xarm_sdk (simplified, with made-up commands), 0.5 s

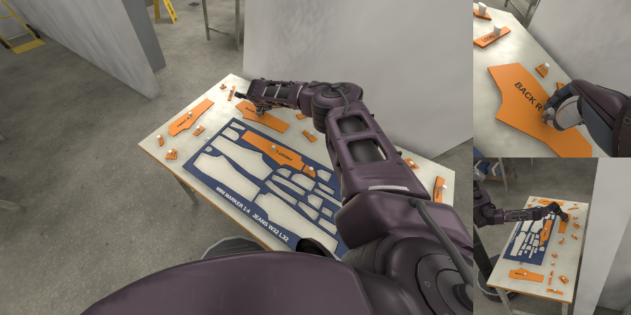R 662 -196 820, 0 0 -100, 79 -61 0, 6, tips 13 28 104, 20 46 105, 5 47 105, -8 34 52, -17 32 48. Base. Camera 120 -12 1346, 53 -7 -85, -14 -99 0
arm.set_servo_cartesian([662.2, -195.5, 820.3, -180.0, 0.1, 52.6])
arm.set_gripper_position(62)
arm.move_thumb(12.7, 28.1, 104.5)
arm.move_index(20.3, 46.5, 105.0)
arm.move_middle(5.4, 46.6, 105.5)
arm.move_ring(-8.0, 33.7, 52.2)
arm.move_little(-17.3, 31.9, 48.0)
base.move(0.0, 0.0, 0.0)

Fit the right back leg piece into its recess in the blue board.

arm.set_servo_cartesian([660.0, -194.6, 843.8, -179.9, 0.1, 54.6])
arm.set_gripper_position(0)
arm.move_thumb(13.4, 32.6, 103.4)
arm.move_index(19.4, 44.8, 104.4)
arm.move_middle(5.2, 43.4, 104.4)
arm.move_ring(-8.1, 33.8, 51.9)
arm.move_little(-17.0, 31.8, 48.0)
base.move(0.0, 0.2, 0.0)
